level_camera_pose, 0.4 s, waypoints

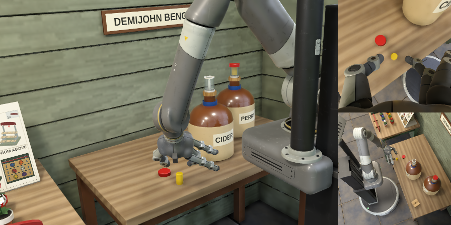R -1 519 1067, 4 80 60, 100 0 -7, 57, tips 0 -41 176, 30 125 157, 0 39 178, -30 125 157. Camera 612, -2 30 95, 100 6 0
R500630517504580560600500493057t500500500i500500500m500500500r500500500

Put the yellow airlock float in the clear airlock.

R500632517504580560600500493049t500504500i500500501m500495500
